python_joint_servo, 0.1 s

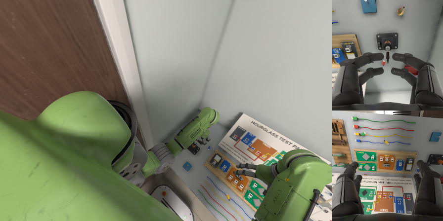R joints -1 -40 93 65 109 160 21, 416 -190 235, 0 0 -100, 0 100 0, 126, tips 18 -74 147, 18 74 147, -18 74 147, -18 -74 147. L joints -11 -9 53 63 128 137 39, 494 121 126, 0 0 -100, 17 98 0, 16, tips 19 16 131, 18 -16 130, -18 -16 131, -18 16 131. Torso joints 808. Base. Camera 90 51 838, 48 43 -77, 66 -75 0
right.servo_j([-0.024, -0.702, 1.618, 1.128, 1.904, 2.798, 0.358])
right.gripper.move(0.126)
right.move_thumb(0.018, -0.074, 0.147)
right.move_index(0.018, 0.074, 0.147)
right.move_middle(-0.018, 0.074, 0.147)
right.move_ring(-0.018, -0.074, 0.147)
left.servo_j([-0.186, -0.155, 0.930, 1.100, 2.235, 2.391, 0.678])
left.gripper.move(0.016)
left.move_thumb(0.019, 0.016, 0.131)
left.move_index(0.018, -0.016, 0.130)
left.move_middle(-0.018, -0.016, 0.131)
left.move_ring(-0.018, 0.016, 0.131)
torso.move(0.808)
base.move(0.000, 0.000, 0.000)

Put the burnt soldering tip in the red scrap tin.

right.servo_j([-0.024, -0.701, 1.618, 1.127, 1.904, 2.797, 0.358])
left.servo_j([-0.185, -0.156, 0.929, 1.101, 2.236, 2.390, 0.679])
left.gripper.move(0.008)
left.move_thumb(0.019, 0.011, 0.131)
left.move_index(0.018, -0.011, 0.130)
left.move_middle(-0.018, -0.011, 0.131)
left.move_ring(-0.018, 0.011, 0.131)
